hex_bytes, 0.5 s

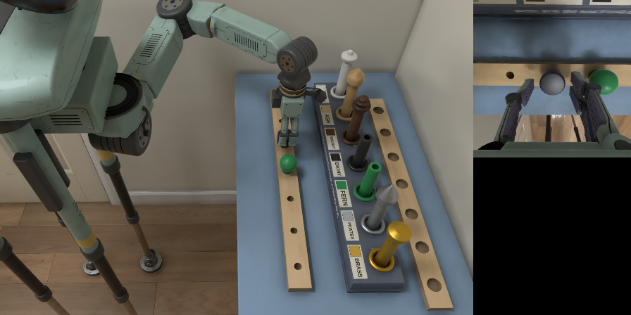R 134 822 748, 0 100 0, 2 0 -100, 61. Base. Camera 901, 0 78 62, 100 0 0

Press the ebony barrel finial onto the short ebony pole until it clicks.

80380494A8008008007E0800800800
